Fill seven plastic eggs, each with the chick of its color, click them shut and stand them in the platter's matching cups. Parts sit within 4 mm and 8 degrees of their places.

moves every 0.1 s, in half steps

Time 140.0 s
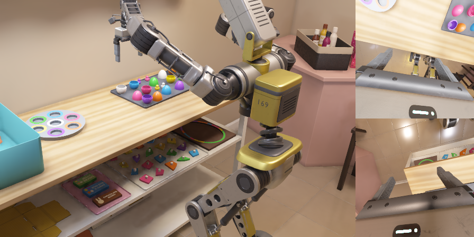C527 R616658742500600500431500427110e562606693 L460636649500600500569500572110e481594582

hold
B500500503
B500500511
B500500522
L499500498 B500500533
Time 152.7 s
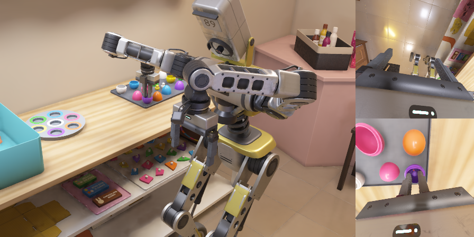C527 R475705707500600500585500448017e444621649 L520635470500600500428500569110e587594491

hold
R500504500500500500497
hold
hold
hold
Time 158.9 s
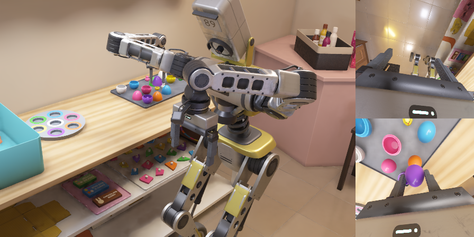C527 R485690715500600501599500511048e446622656 L520635470500600500428500569110e587594491

R446502425
R462508446
R476514465
R489510483
hold
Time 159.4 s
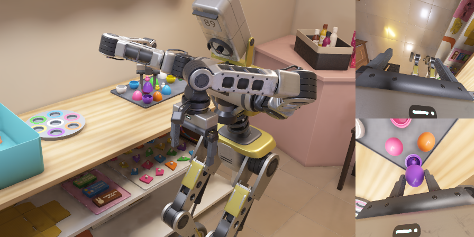C527 R476692702500600501599500511048e442619641 L520635470500600500428500569110e587594491

hold
hold
R498514513
R496530522498500501500
R498544522
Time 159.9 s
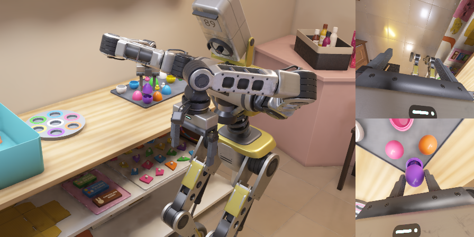C527 R476696705500600500599500511048e443620644 L520635470500600500428500569110e587594491

R499550514
R499540507
R499526503500500500504
R500516500
R500514500
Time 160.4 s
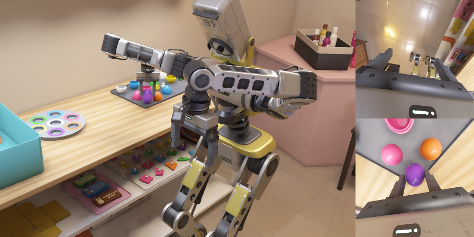C527 R476703707500600500599500511049e443622648 L520635469500600500428500569110e587594491

R500522500500500500500
R500530500
R499532498
R499532498
R499522498499502498504
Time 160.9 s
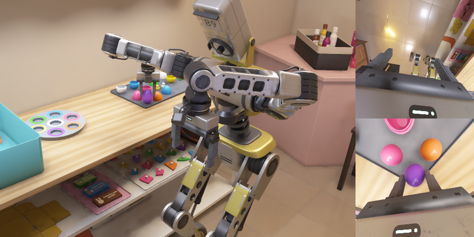C527 R476704707499600501599500511050e443622649 L520636469500600500428500569110e587594491

R499506498
R499478498497500499500
R500450500
R502446499
R500462500
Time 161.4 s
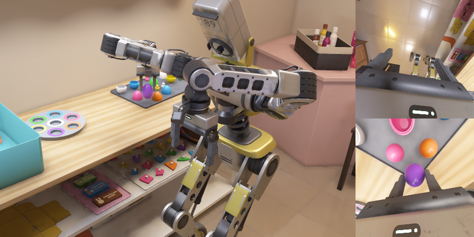C527 R476695707500600500599500511050e443621646 L520635470500600500428500569110e587594491

R500482500
R500494500
hold
hold
R491482491
R477466478
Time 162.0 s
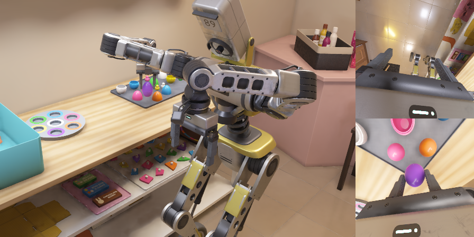C527 R475692706500600500599500511050e443620644 L520635470500600500428500569110e587594491

R457466458502500499500
R439474442
R427486428
R421496422
R419500419e513504402
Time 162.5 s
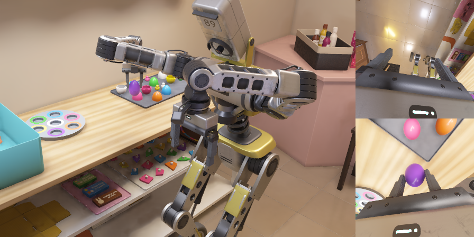C527 R461687692501600501599499511050e443617621 L520635470500600500428500569110e587594491

R418500419
R419500421
R419500421
R419500421
R419500421
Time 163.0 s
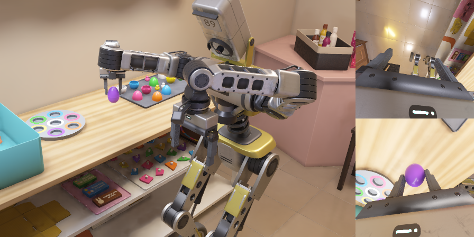C527 R439687671501600501599499511050e449619598 L520635470500600500428500569110e587594491

R419500421
R418500419
R418500419
R419500421
R419500421
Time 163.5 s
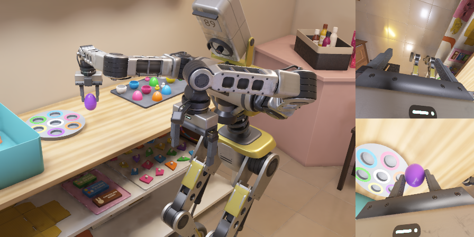C527 R415687647501600501599499511050e454622588 L520635470500600500428500569110e587594491

R420502420
R420508420
R420514423
R424520427
R433524436
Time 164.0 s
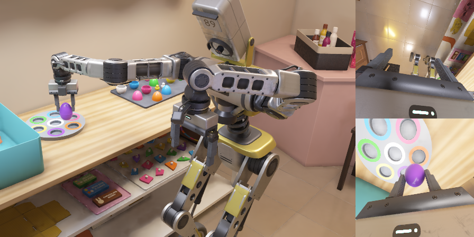C527 R394689626501600501599499511050e454627588 L520635470500600500428500569110e587594491

R450520454
R469512471
R484504488
hold
hold
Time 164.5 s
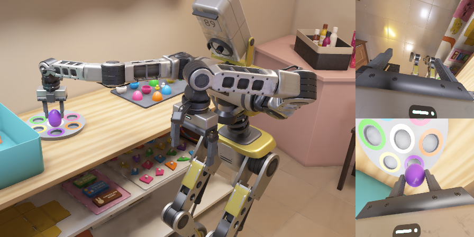C527 R386692619500600500599500511050e452630590 L520635470500600500428500569110e587594491

hold
hold
R498510501
R496524502
R497538504498500501500
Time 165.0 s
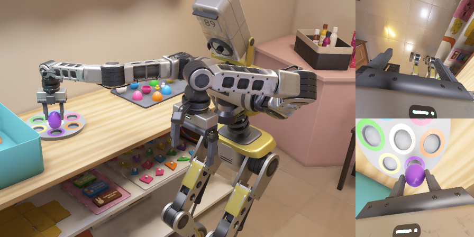C527 R385696619500600500599500511050e451631591 L520635470500600500428500569110e587594491

R498544501
R500538500
R500524500
R500512500
R500506500500500500513
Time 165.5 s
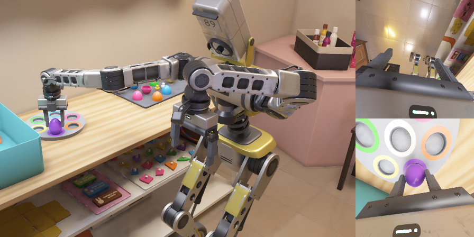C527 R385703619500600500599500511050e451635592 L520635470500600500428500569110e587594491

R500504500
hold
hold
R500496500
R500484500
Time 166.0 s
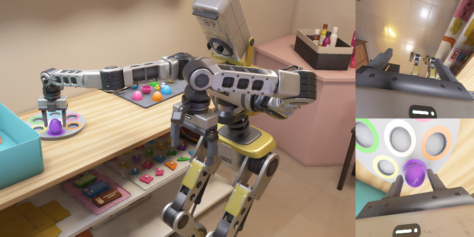C527 R385703619500600500599500511063e451635592 L520635470500600500428500569110e587594491

R500468500
R502450504
R507442508
R517456523
R529478541
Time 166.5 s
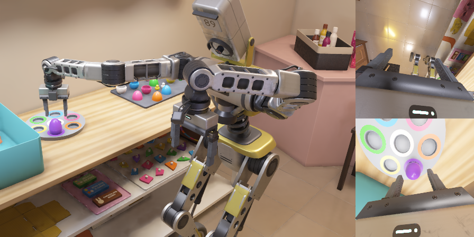C527 R388691623500600500599500511063e452629590 L520635470500600500428500569110e587594491

R543494563500502500500
R554500578500504500468
R557500585
R558500587502502499500
R558500587502504499500
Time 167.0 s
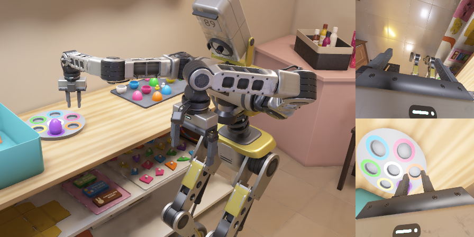C527 R401691642500600500600500509031e451626591 L520635470500600500428500569110e587594491

R560500586500504500500
R561500588500504500500
R559500588502506499500
R558500587502506499500
R560500586500506500500
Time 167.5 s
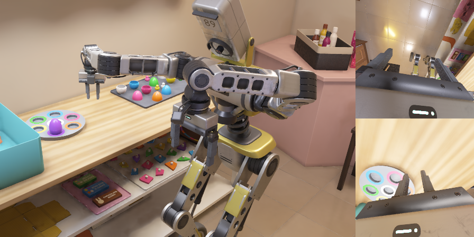C527 R418691667499600500600501504031e447624600 L520635470500600500428500569110e587594491

R560500586500506500500
R558502587
R558502587501504497500
R561506588
R560512586500504500500
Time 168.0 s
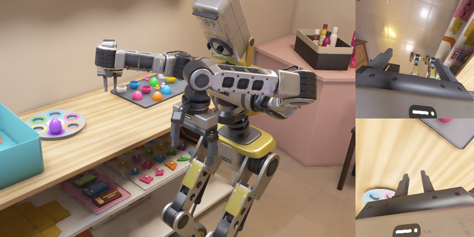C527 R435692691500600500600500500031e442624618 L520635470500600500428500569110e587594491

R557516585
R552520579
R546522568500502500500
R533518548
R521510530
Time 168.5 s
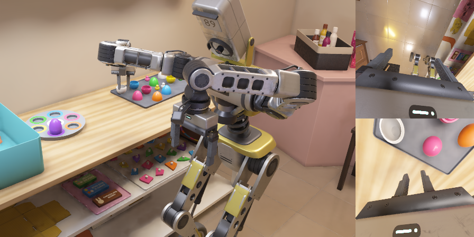C527 R446697708500600499600500498031e441626638 L520635470500600500428500569110e587594491

R509504513
hold
hold
B499500500
B493500500
B481500500
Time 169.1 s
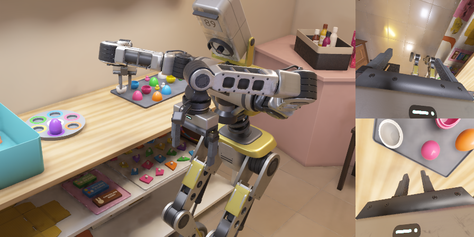C527 R448697710500600500600500498031e442627640 L521636471500600500428500569110e588594492

B466500500
B454500501
B445500501
B439500501
B437500500
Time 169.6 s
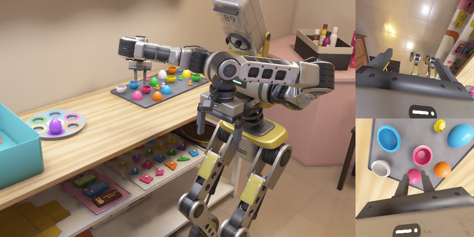C527 R467697730500600500600500498031e459627658 L540635491500600500428500569110e605594510

B439500500
B445500501
B453500501
B464500501
B477500500
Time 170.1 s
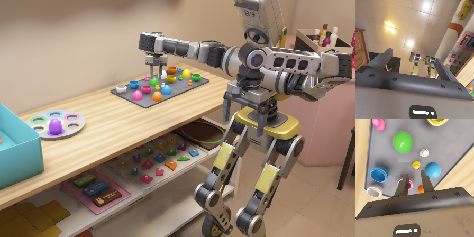C527 R485697749500600499600500499031e478627678 L558635509500600500428500569110e625594530

hold
hold
hold
hold
hold
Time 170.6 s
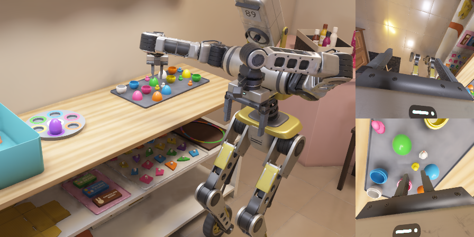C527 R485697749500600499600500499031e479627679 L559635510500600500428500569110e626594531

hold
hold
R503512501
R504526503
R504540503502500499500
R501548502
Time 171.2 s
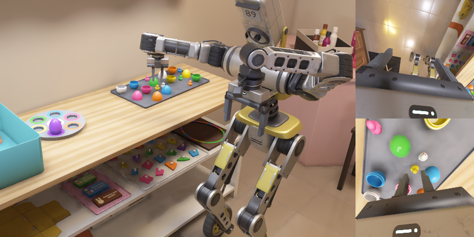C527 R486701749500600500600500498031e479628680 L559635510500600500428500569110e626594531

R500540500
R500526500
R500512500
hold
hold
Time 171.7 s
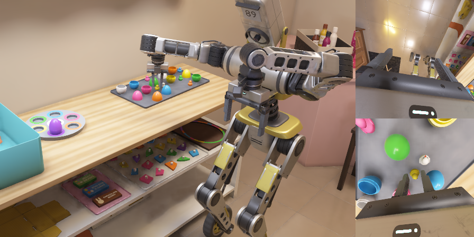C527 R486708750500600500600500499031e480629682 L559635510500600500428500569110e626594531

R500500500500500500482
hold
hold
hold
R502498499
R503482501
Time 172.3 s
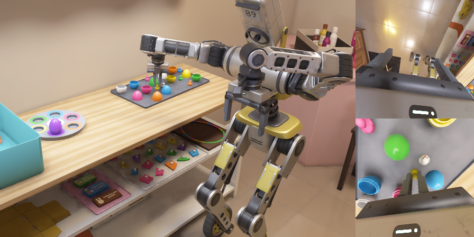C527 R486708749500600500600500499015e479629682 L559635510500600500428500569110e626594531

R504464507
R513446525500502500500
R527440542500504500500
R544458565500508500500
R554482582498508501500
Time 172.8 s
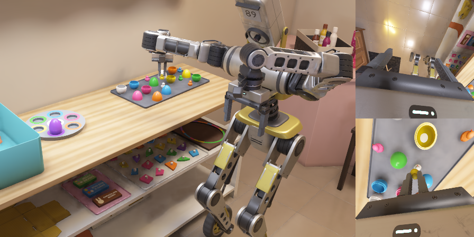C527 R493696760500600500600500494015e481627688 L559635510500600500428500569110e626594531

R557496588498508501500
R550500580500508500500
R536504558502506499500
R524506535
R511506517
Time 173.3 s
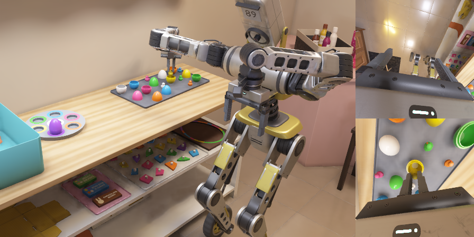C527 R503696776500600500599500490015e488630706 L559635510500600500428500569110e626594531

hold
hold
hold
R499500498500502500500
R500502500
R499512498
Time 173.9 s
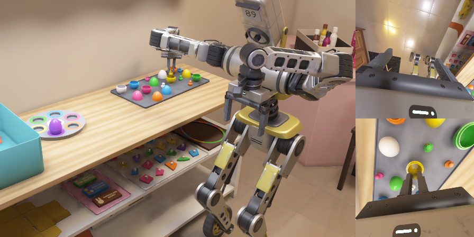C527 R503697777500600500599500489015e488630707 L559635510500600500428500569110e626594531

R501524497
R501532497
R500534500
R500530500
R500522500500500500503
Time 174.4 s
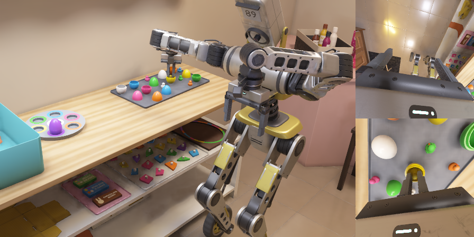C527 R503704776500600500599500489015e489631708 L559635510500600500428500569110e626594531

hold
hold
hold
R500504500500500500497
hold
hold
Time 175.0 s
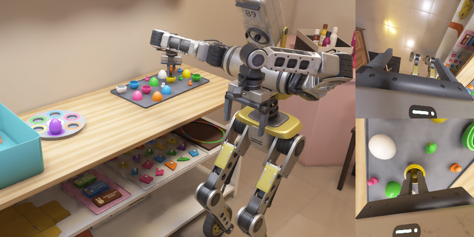C527 R503706776500600500599500489014e489631708 L559635510500600500428500569110e626594531

hold
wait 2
R498498501
R500490500
R500482500
R500474500
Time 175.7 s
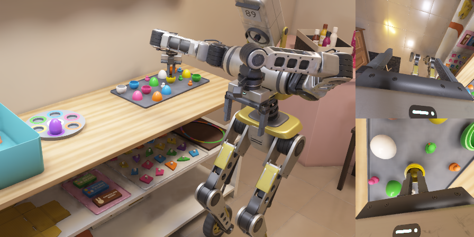C527 R503704776500600500599500489014e489631708 L559635510500600500428500569110e626594531

R500470500
R500480500
hold
R500500500
hold
R501498502
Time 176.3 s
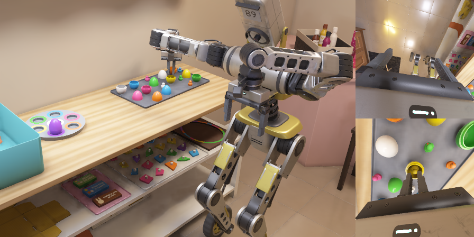C527 R503700776500600500599500489014e488630707 L559635510500600500428500569110e626594531

R507492510
R518488520501500502540
R533492539501502502540
R548498558500502500539
R560500572498502501500
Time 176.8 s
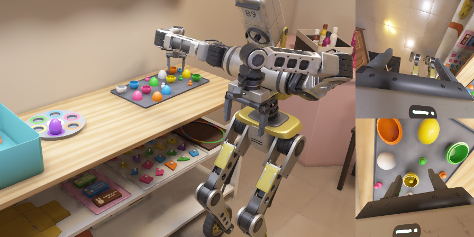C527 R511698786500600500599500488068e493632715 L559635510500600500428500569110e626594531

R562500578500504500500
R561500574
R553500564500502500500
R540500549
R523500531
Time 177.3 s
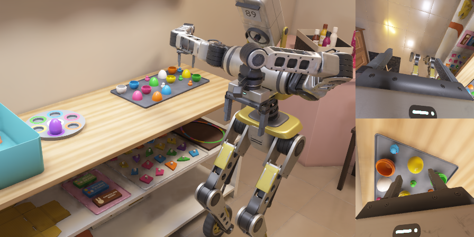C527 R525698803500600499599500486068e511637732 L559635510500600500428500569110e626594531

R509500513
R502500504
hold
hold
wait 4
R499516498
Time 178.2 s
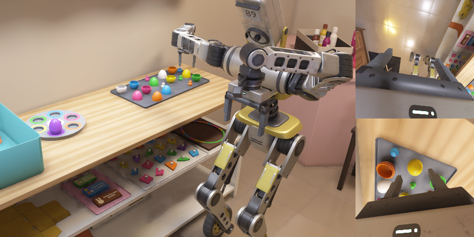C527 R526698804500600500599500486068e513637733 L559635510500600500428500569110e626594531

R498532496
R501550497500502500500
R502558499
R500550500
R500532500
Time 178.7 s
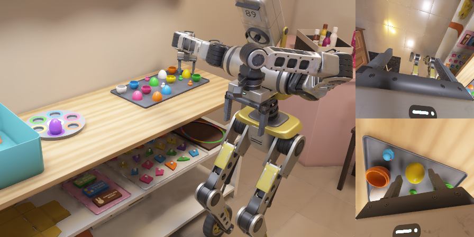C527 R525710803500600500599500485068e515640734 L559635510500600500428500569110e626594531

R500514500
hold
hold
R500498500502500499478
hold
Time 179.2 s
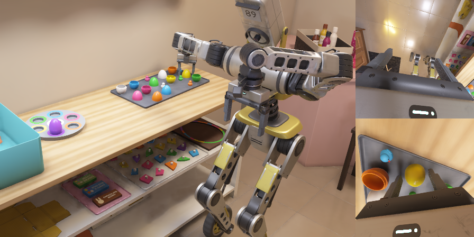C527 R525712803500600500599500485068e515640734 L559635510500600500428500569110e626594531

hold
hold
hold
hold
R500498500
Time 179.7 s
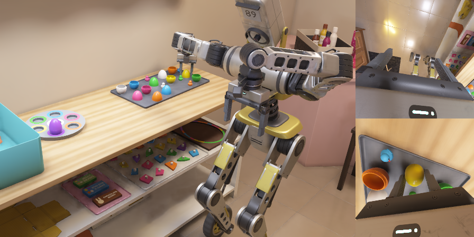C527 R525712803500600500599500485050e514640733 L559635510500600500428500569110e626594531

R498486496
R493470490
R482446476
R472428461
R460428447
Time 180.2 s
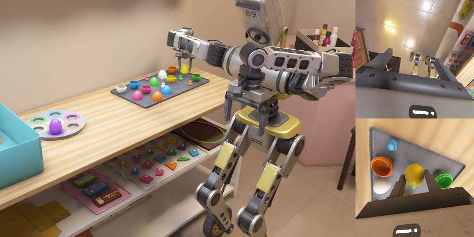C527 R522701798500600501599500485048e506636728 L559635510500600500428500569110e626594531

R451440435
R446462425
R444482421
R446494425e449490427
R453498434e460494435
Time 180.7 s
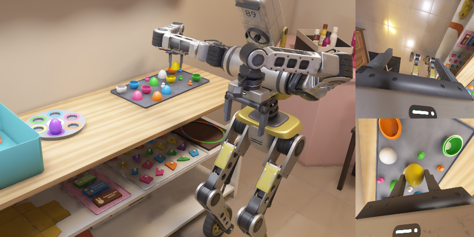C527 R508692779500600501599500485048e490631709 L559635510500600500428500569110e626594531

R467500452e474496453
R480502472e487498475
R491502487498500501500
hold
hold
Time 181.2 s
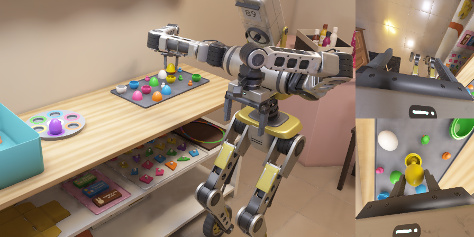C527 R503692772500600500599500485048e486630702 L559635510500600500428500569110e626594531

hold
hold
hold
R500514513
R502528524
R502544521
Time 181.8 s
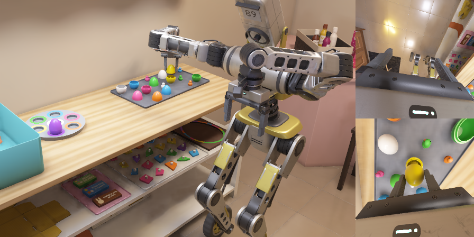C527 R503696775500600500599500485049e487631705 L559635510500600500428500569110e626594531

R501550515
R499540507
R501526502500500500504
R500516500
R500512500
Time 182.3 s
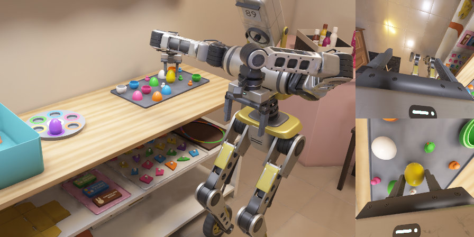C527 R503703776500600500599500485051e489632708 L559635510500600500428500569110e626594531

R500520500
R500528500
R500532500
hold
R499518498
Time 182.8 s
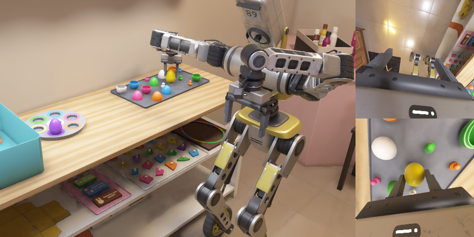C527 R503704776500600501599501486051e489631708 L559636509500600500428500569110e626594531

R496496497
R488460486
R477420474
R465404457
R455412447
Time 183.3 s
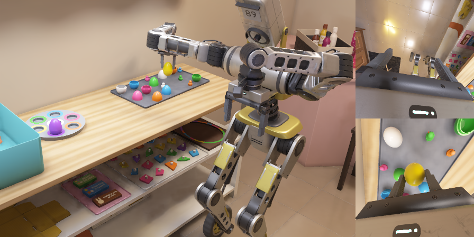C527 R498688770500600500599500485051e485630700 L559635510500600500428500569110e626594531

R446424438
R441434432
R435454426
R429476420e485498422
R427490416e489502417
